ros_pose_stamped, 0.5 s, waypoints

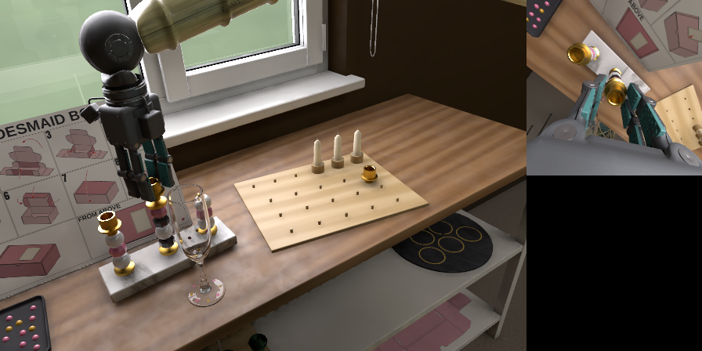R 758 123 941, 0 0 -100, 18 -98 0, 36. Camera 207 423 1286, 59 -62 -51, -75 -65 -8
pose: {position: {x: 0.7579, y: 0.1230, z: 0.9411}, orientation: {x: 0.996, y: 0.093, z: -0.002, w: 0.002}}
gripper: {position: 0.0364}

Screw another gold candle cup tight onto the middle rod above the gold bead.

pose: {position: {x: 0.7582, y: 0.1225, z: 0.9405}, orientation: {x: 0.908, y: 0.419, z: -0.003, w: 0.000}}
